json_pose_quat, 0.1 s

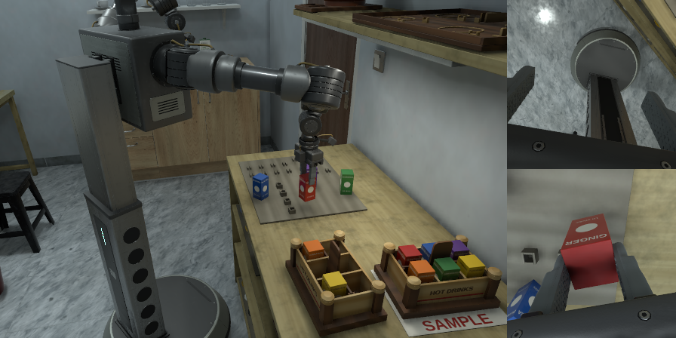R 414 -432 132, 0 0 -100, -30 -95 0, 42. L 339 191 416, 0 0 -100, 0 -100 0, 110. Base. Camera -519 -1152 770, 61 65 -46, 72 -69 -2
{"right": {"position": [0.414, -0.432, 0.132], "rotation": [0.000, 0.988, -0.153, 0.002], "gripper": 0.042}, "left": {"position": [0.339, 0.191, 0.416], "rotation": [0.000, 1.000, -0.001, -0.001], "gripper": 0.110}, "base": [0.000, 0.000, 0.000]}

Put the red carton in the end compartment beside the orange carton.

{"right": {"position": [0.378, -0.476, 0.150], "rotation": [-0.001, 0.985, -0.171, -0.002], "gripper": 0.032}, "left": {"position": [0.338, 0.190, 0.417], "rotation": [0.000, 1.000, -0.001, 0.000]}}
